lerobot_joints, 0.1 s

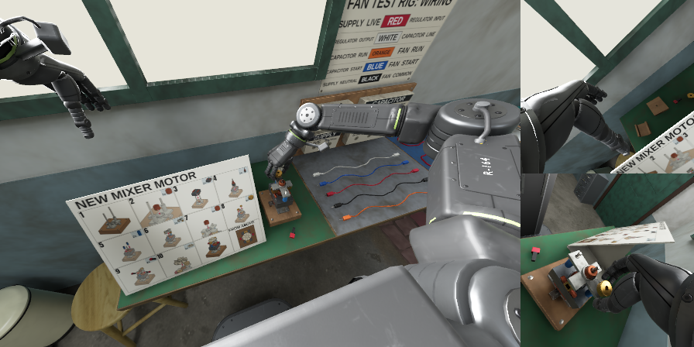R joints 101 56 -114 98 130 -59 -82, 476 -200 957, 9 1 -100, -27 96 -2, 34, tips 13 15 105, 20 63 106, 5 62 106, -9 34 52, -18 33 47. L joints 149 44 -124 110 100 -68 59, 500 177 1219, 0 0 -100, -100 0 0, 81, tips 13 10 103, 18 -89 104, 3 -90 105, -11 -90 102, -24 -88 86. Torso joints 724. Base. Camera 128 -24 1391, 63 -20 -75, -31 -95 0
{"right_j1.pos": 101.2, "right_j2.pos": 56.4, "right_j3.pos": -113.5, "right_j4.pos": 98.3, "right_j5.pos": 130.1, "right_j6.pos": -59.5, "right_j7.pos": -82.0, "right_grip.pos": 43, "right_thumb_x.pos": 13.0, "right_thumb_y.pos": 15.5, "right_thumb_z.pos": 104.9, "right_index_x.pos": 20.3, "right_index_y.pos": 62.8, "right_index_z.pos": 105.5, "right_middle_x.pos": 4.8, "right_middle_y.pos": 62.4, "right_middle_z.pos": 105.7, "right_ring_x.pos": -8.6, "right_ring_y.pos": 34.1, "right_ring_z.pos": 51.5, "right_little_x.pos": -18.2, "right_little_y.pos": 33.3, "right_little_z.pos": 47.3, "left_j1.pos": 149.4, "left_j2.pos": 44.3, "left_j3.pos": -124.0, "left_j4.pos": 109.5, "left_j5.pos": 99.7, "left_j6.pos": -68.3, "left_j7.pos": 58.7, "left_grip.pos": 100, "left_thumb_x.pos": 12.6, "left_thumb_y.pos": 10.3, "left_thumb_z.pos": 103.3, "left_index_x.pos": 17.7, "left_index_y.pos": -89.0, "left_index_z.pos": 104.3, "left_middle_x.pos": 3.3, "left_middle_y.pos": -89.5, "left_middle_z.pos": 105.2, "left_ring_x.pos": -10.5, "left_ring_y.pos": -90.1, "left_ring_z.pos": 102.1, "left_little_x.pos": -23.7, "left_little_y.pos": -87.9, "left_little_z.pos": 85.7, "t1.pos": 723.5, "forward.pos": 0.0, "left.pos": 0.0, "turn_left.pos": 0.0}

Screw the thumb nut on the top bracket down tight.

{"right_j1.pos": 100.5, "right_j2.pos": 54.5, "right_j3.pos": -113.3, "right_j4.pos": 95.1, "right_j5.pos": 132.8, "right_j6.pos": -65.8, "right_j7.pos": -83.5, "right_grip.pos": 42, "right_thumb_x.pos": 13.2, "right_thumb_y.pos": 15.1, "right_thumb_z.pos": 104.9, "right_index_x.pos": 20.3, "right_index_y.pos": 62.9, "right_index_z.pos": 105.5, "right_middle_x.pos": 4.8, "right_middle_y.pos": 62.6, "right_middle_z.pos": 105.7, "right_ring_x.pos": -8.7, "right_ring_y.pos": 33.8, "right_ring_z.pos": 52.1, "right_little_x.pos": -18.6, "right_little_y.pos": 33.8, "right_little_z.pos": 47.4, "left_j1.pos": 149.5, "left_j2.pos": 44.3, "left_j3.pos": -124.0, "left_j4.pos": 109.6, "left_j5.pos": 99.8, "left_j6.pos": -68.4, "left_j7.pos": 58.7, "left_grip.pos": 100, "left_thumb_x.pos": 12.6, "left_thumb_y.pos": 10.3, "left_thumb_z.pos": 103.3, "left_index_x.pos": 17.7, "left_index_y.pos": -89.0, "left_index_z.pos": 104.3, "left_middle_x.pos": 3.3, "left_middle_y.pos": -89.5, "left_middle_z.pos": 105.2, "left_ring_x.pos": -10.5, "left_ring_y.pos": -90.1, "left_ring_z.pos": 102.1, "left_little_x.pos": -23.7, "left_little_y.pos": -87.9, "left_little_z.pos": 85.7, "t1.pos": 723.5, "forward.pos": 0.0, "left.pos": 0.0, "turn_left.pos": 0.0}
